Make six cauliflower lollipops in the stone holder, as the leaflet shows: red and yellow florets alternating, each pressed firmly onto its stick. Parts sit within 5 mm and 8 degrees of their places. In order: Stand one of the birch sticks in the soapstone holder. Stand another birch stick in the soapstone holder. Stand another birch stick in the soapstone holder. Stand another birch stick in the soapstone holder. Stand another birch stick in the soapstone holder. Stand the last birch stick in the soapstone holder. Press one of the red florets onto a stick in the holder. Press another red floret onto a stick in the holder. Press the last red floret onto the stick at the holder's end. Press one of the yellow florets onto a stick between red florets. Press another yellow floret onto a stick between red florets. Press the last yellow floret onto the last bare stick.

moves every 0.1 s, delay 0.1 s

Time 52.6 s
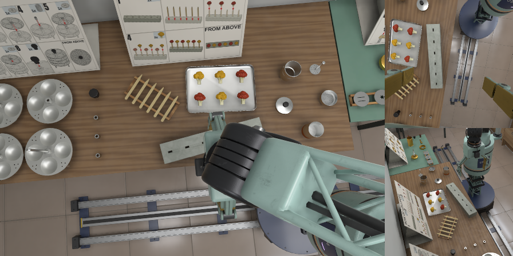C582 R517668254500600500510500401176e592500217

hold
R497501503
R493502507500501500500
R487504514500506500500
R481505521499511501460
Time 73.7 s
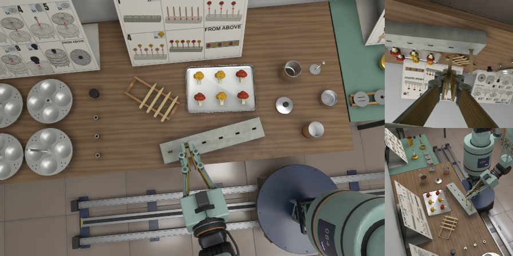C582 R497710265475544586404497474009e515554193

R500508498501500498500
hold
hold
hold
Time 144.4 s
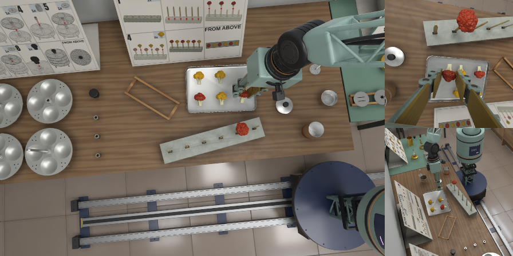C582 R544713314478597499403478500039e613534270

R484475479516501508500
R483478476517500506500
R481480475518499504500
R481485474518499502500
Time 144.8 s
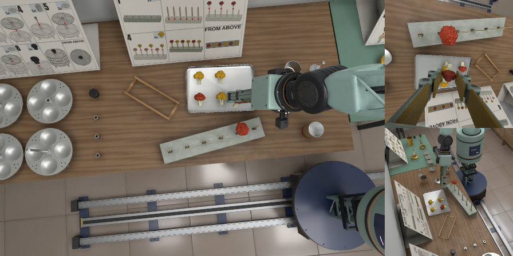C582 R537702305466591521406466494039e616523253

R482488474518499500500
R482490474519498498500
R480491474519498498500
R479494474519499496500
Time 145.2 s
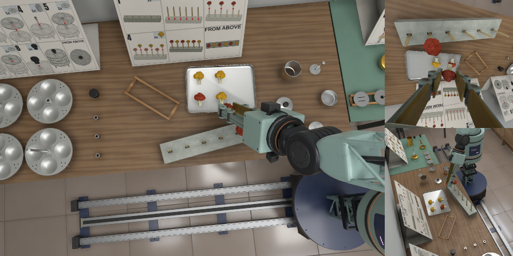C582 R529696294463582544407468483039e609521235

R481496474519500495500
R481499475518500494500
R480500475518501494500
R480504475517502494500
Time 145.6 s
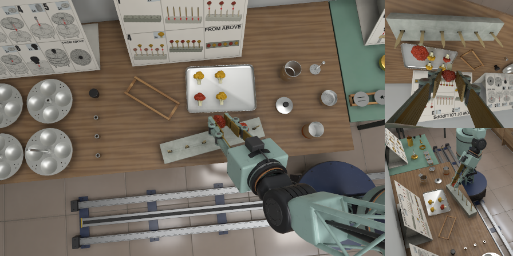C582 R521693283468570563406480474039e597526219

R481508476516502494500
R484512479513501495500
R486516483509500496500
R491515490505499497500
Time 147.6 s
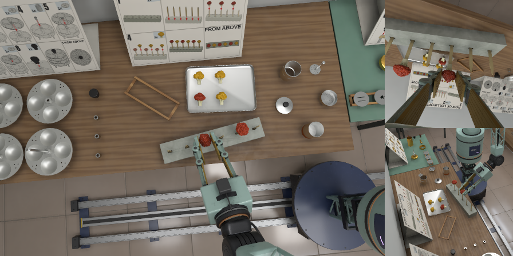C582 R511706270476555580404499473039e572549201

R500496500
hold
hold
R499500500
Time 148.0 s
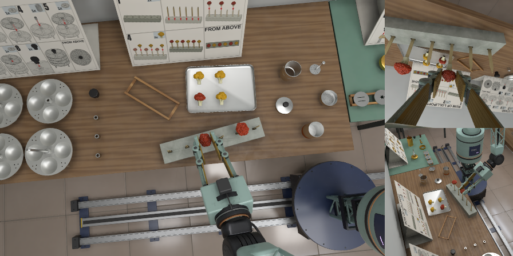C582 R512705270477555580404498473039e573548201

hold
hold
hold
R500501501499500500500
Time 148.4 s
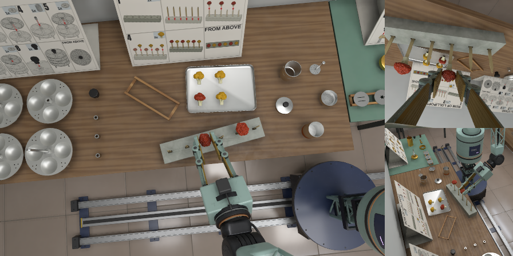C582 R511705270477555580404499473039e573548201

R500502502498500500500
R499503502498500500500
R499503502498500499510
R499502501499500499509
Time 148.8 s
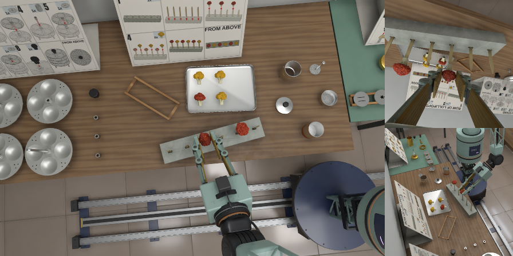C582 R511706271477557579404499473039e573547202

R500500500
hold
hold
hold
R501495497
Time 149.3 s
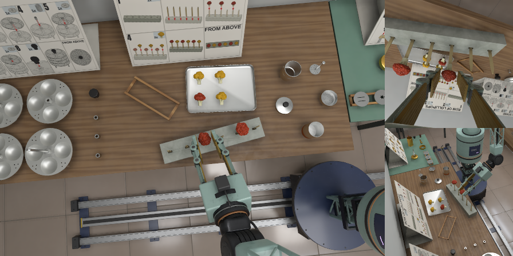C582 R511706271477558579404499473049e573547203

R502489495500499501500
R502478497498499504500
R501473504495499506500
R500479514490499507500
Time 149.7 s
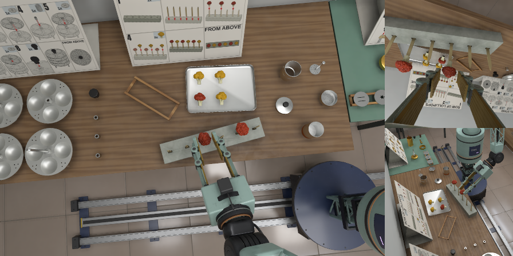C582 R511701270475557578404496472048e577543202

R497490521486499509510
R497497523483499509500
R499499520482499508500
R498501518482498507500
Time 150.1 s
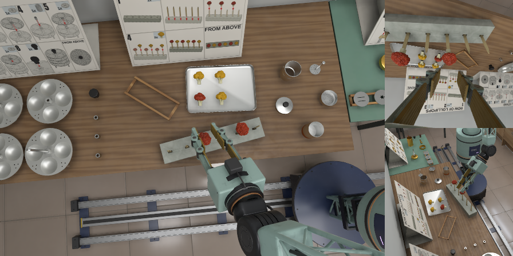C582 R511695277467567567406480474054e589532213

R497503519482498506500
R498504520481499506500
R498505520481499505500
R498505521481499504500
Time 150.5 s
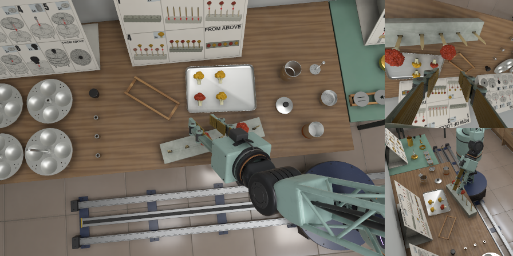C582 R510696285460578548408465480058e598527227

R497506521480499502500
R498507522480498501500
R496508523480498499500
R495508524481497497500
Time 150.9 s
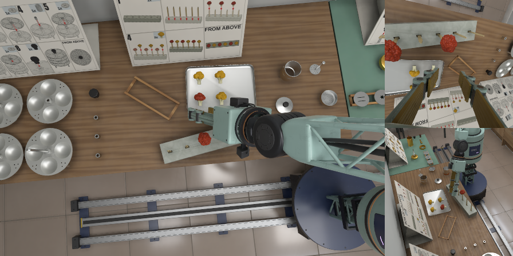C582 R509700294458587526409459490058e603528243

R495510525482497494500
R496512524483497492500
R497515522485497490500
R498518521488497488500
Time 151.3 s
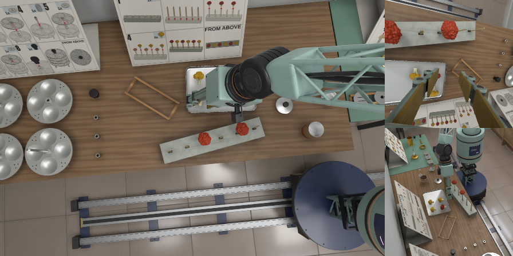C582 R508704304465594501406465497058e602537259

R498520519491496486500
R499521517494497485500
R499522515496498486500
R499523512498499488500
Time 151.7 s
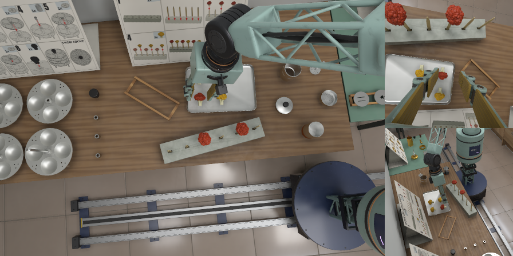C582 R507712312486598485401485496058e593553271

R499524509500499491500
R499519504500499495500
R499512501
R500506500501500500500
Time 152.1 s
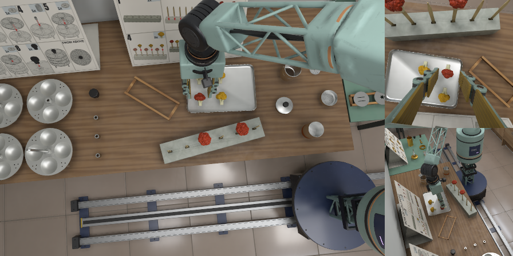C582 R507721316500598482400499495058e584567276

hold
hold
hold
R501507500
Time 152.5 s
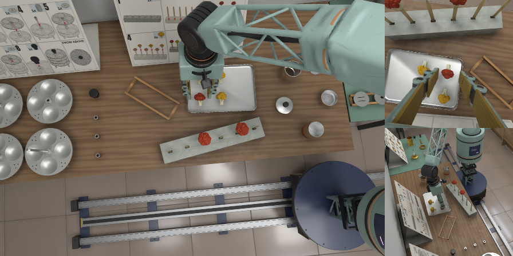C582 R507722316500598483400500495058e584568276

R501514501500501500500
R501523501
R501525501500501500500
R500521500
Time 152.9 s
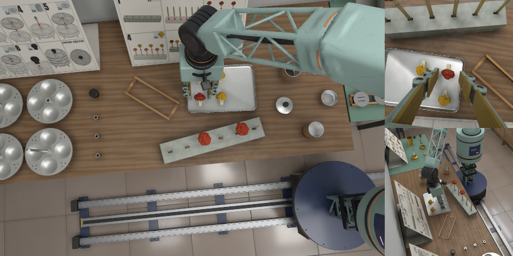C582 R507728316500598482400500496058e582571277

R500513500
R500505500
hold
hold
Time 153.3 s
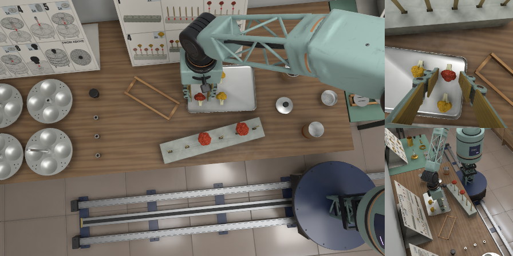C582 R507734316500598482400500496058e581575279

R500500500500500500477
hold
R500500500
hold
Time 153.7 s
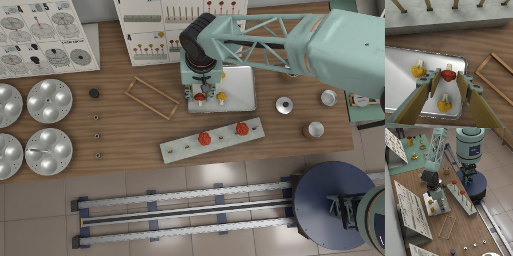C582 R507734316500598482400500496042e581575279

hold
hold
hold
R500500500500500500495
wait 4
R500494500
R500486500501500502500
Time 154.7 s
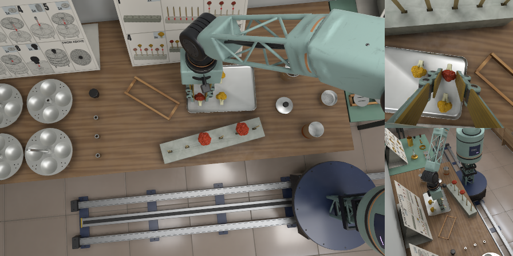C582 R507734316500598482400500496039e581575279

R499473498502500506500
R498465495502501510500
R496463492503502513500
R494467490504502516500
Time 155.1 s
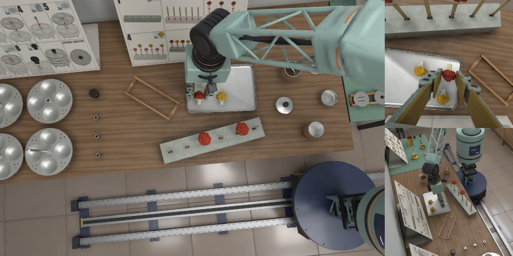C582 R506722315490598486401489497039e586564276

R493471487506501517500
R492472484508501516500
R491473481511501513500
R490475479513501511500
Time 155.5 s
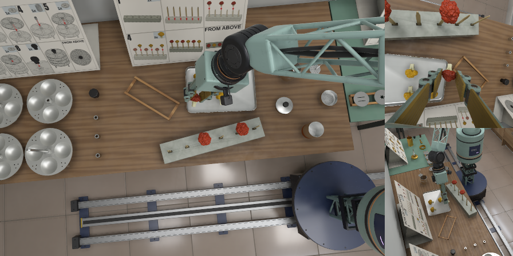C582 R503710309466594497406466497039e597546267

R490479478515501509500
R489482477516501506500
R488484475517500504500
R488486474518500502500
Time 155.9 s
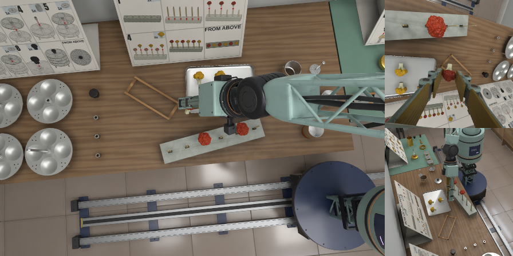C582 R498699298454586520411456487039e600532247

R489490473519500501500
R490492473519500499500
R488493474519501497500
R487494474519501496500
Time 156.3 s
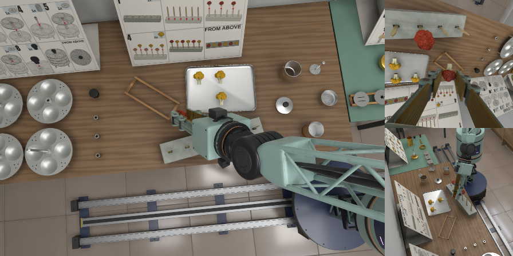C582 R494695288453579540412459476039e597531235

R487496474519502494500
R487497474519503494500
R486499473518503493500
R485500474518504492500
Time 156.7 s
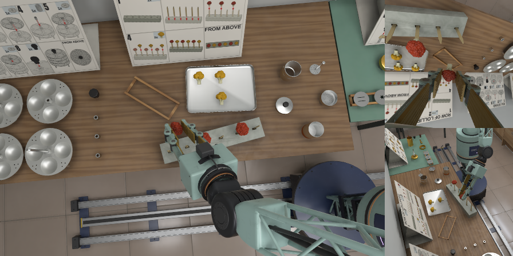C582 R489693278461570560408474470039e587534218

R486503474516505492500
R486507474515505492500
R487511476512503493500
R488516479509502495500
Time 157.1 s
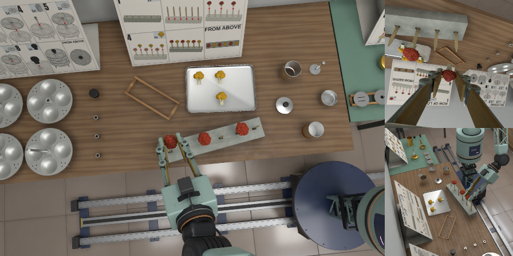C582 R485695267473559576404493472039e575545202

R491515487505501497500
R494512494
R498506498500499500500
R499503499
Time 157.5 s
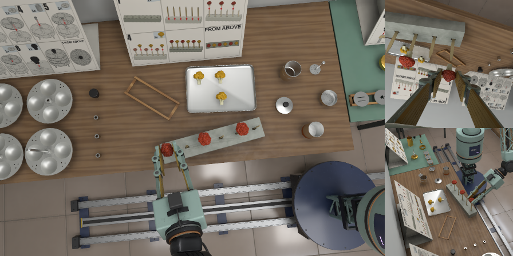C582 R482700262478555580404499474039e567555195

hold
hold
R499504500
R499508500
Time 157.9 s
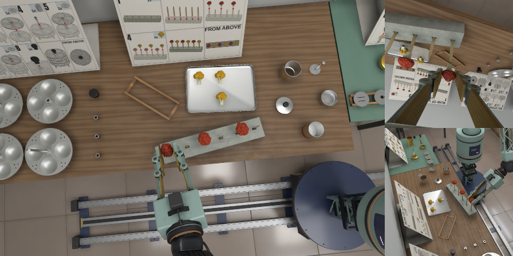C582 R482701262477555580404499473039e567555195

R499511501
R500510500
R500508499
R500507499
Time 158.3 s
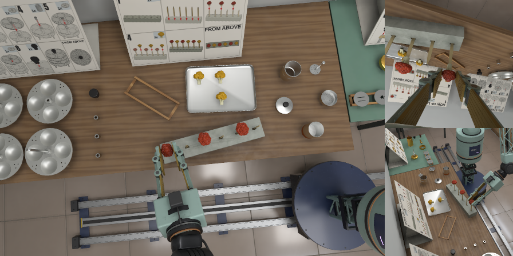C582 R482705262477555580404499473039e565558195

R500505500
hold
hold
R500499500
R500497500
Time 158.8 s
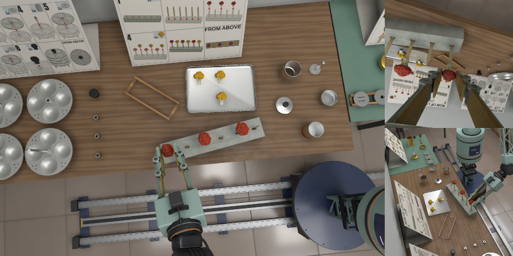C582 R482706262477555580404499473039e564560195

R500496500
R500496500
hold
R500499500
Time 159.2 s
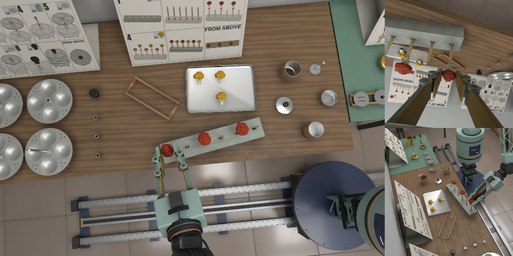C582 R482705262477555580404499473039e565558195

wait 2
R500501501
R499502502499500500500
R499503502498500500500
R500503501498500499510
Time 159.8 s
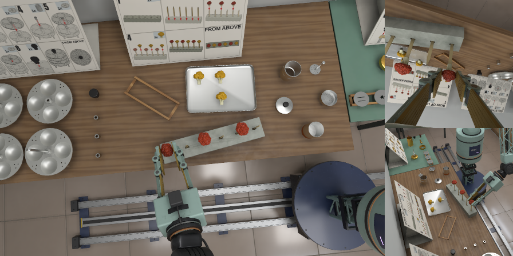C582 R481705263477556580404499473039e565558195

R500502501499500500509
hold
hold
hold
